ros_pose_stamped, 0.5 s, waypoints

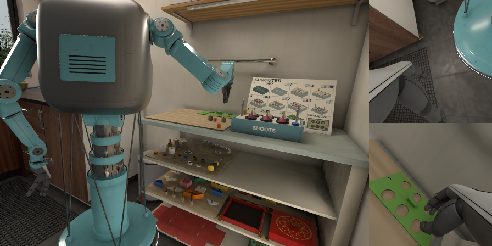R 349 -630 874, 0 1 -100, 90 -44 0, 25, tips 15 27 124, 24 66 126, 7 67 125. L 28 340 444, -54 17 -83, -84 -1 54, 96, tips 15 12 123, 21 -106 124, 4 -106 125. Base. Camera -840 -263 1007, 97 -10 -23, -9 -100 4
right_pose: {position: {x: 0.3492, y: -0.6300, z: 0.8738}, orientation: {x: -0.849, y: -0.529, z: -0.002, w: 0.004}}
right_gripper: {position: 0.0248}
right_thumb: {thumb_x: 0.0147, thumb_y: 0.0267, thumb_z: 0.1241}
right_index: {index_x: 0.0236, index_y: 0.0663, index_z: 0.1257}
right_middle: {middle_x: 0.0067, middle_y: 0.0668, middle_z: 0.1255}
left_pose: {position: {x: 0.0280, y: 0.3402, z: 0.4436}, orientation: {x: 0.662, y: -0.689, z: -0.258, w: 0.142}}
left_gripper: {position: 0.0960}
left_thumb: {thumb_x: 0.0152, thumb_y: 0.0120, thumb_z: 0.1231}
left_index: {index_x: 0.0212, index_y: -0.1057, index_z: 0.1242}
left_middle: {middle_x: 0.0041, middle_y: -0.1062, middle_z: 0.1253}
base: {forward: 0.0000, left: 0.0000, turn_left: 0.000}

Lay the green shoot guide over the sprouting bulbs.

right_pose: {position: {x: 0.4215, y: -0.6237, z: 0.8509}, orientation: {x: -0.885, y: -0.465, z: 0.000, w: 0.001}}
right_gripper: {position: 0.0246}
right_thumb: {thumb_x: 0.0148, thumb_y: 0.0265, thumb_z: 0.1242}
left_pose: {position: {x: 0.0279, y: 0.3403, z: 0.4436}, orientation: {x: 0.662, y: -0.689, z: -0.258, w: 0.142}}
base: {forward: -0.0001, left: -0.0001, turn_left: 0.000}
